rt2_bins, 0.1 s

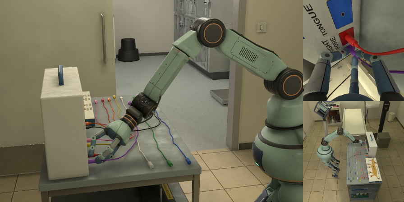R 666 287 50, 62 58 -53, -77 34 -54, 14, tips 0 -19 147, 9 10 147, -9 9 146. Base. Camera 446 1472 621, 3 -95 -30, -100 -2 -1

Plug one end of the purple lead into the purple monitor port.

0 128 127 128 128 128 128 255 128 128 128 128 128 128 128 128 128 128 128 128
